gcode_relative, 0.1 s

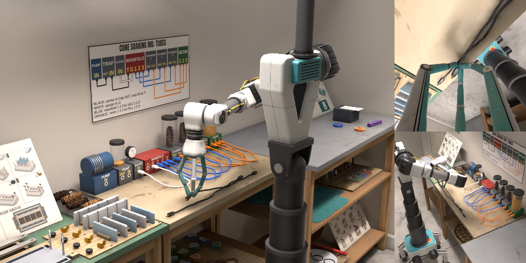R 342 94 898, -2 9 -100, -98 -22 0, 0, tips 0 -12 199, 3 1 199, -3 2 195. Base. Camera -891 1451 1634, 64 -72 -26, -75 -66 0

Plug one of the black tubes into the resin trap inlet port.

G91 G1 X21.1 Y-1.3 Z4.2 A0.5 B0.1 C-5.6 S4.7
